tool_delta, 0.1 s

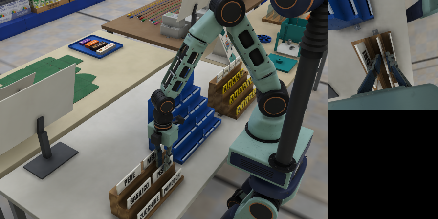R 2 935 984, 0 100 0, 82 0 -58, 19. Base. Camera 1049, 0 57 82, 100 -1 0

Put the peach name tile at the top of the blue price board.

R500501503500500500500 B500500500
